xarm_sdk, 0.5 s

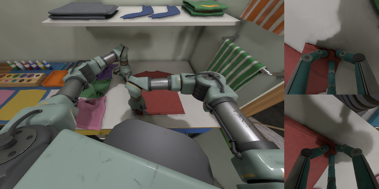R 363 143 766, 0 0 -100, -34 94 0, 22, tips 0 -18 147, 17 10 146, -17 10 147. L 614 325 766, 0 -1 -100, -6 100 -1, 27, tips 0 22 146, 18 -10 147, -19 -11 147. Base. Head 18 52. Camera 97 25 1313, 58 19 -79, 31 -95 0
right.set_servo_cartesian([363.5, 143.4, 766.0, -179.9, 0.0, -160.1])
right.set_gripper_position(131)
right.move_thumb(0.0, -17.8, 146.6)
right.move_index(17.0, 9.8, 146.3)
right.move_middle(-16.8, 9.6, 146.6)
left.set_servo_cartesian([614.2, 325.0, 766.1, -179.7, 0.1, -176.4])
left.set_gripper_position(160)
left.move_thumb(0.0, 21.8, 146.2)
left.move_index(18.0, -10.2, 146.7)
left.move_middle(-18.9, -10.7, 146.5)
base.move(0.0, 0.0, 0.0)
head.move(18.0, 52.0)

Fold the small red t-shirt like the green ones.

right.set_servo_cartesian([363.0, 143.5, 763.9, -180.1, -0.1, -160.1])
right.set_gripper_position(33)
right.move_thumb(0.0, -8.5, 146.6)
right.move_index(9.8, 6.2, 146.3)
right.move_middle(-9.0, 5.0, 146.8)
left.set_servo_cartesian([614.1, 325.6, 764.3, -179.8, 0.1, -176.4])
left.set_gripper_position(70)
left.move_thumb(0.0, 14.2, 146.2)
left.move_index(10.1, -5.3, 146.6)
left.move_middle(-11.7, -7.2, 146.5)
head.move(17.8, 52.0)
